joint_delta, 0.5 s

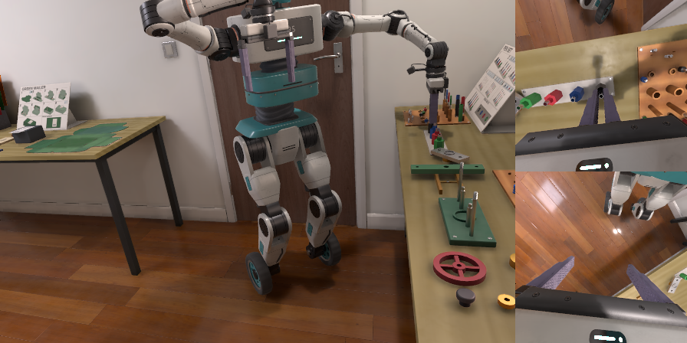R joints 121 50 -98 113 -66 97 -117, 388 -209 1076, 0 0 -100, 0 100 0, 128. L joints 34 85 -54 103 81 -72 66, 361 480 798, 0 0 -100, -74 67 0, 12. Torso joints 359. Base. Camera 1389 -687 1264, -86 34 -39, 42 90 -13

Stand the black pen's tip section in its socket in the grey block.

L500500500500500500500510 B500500500
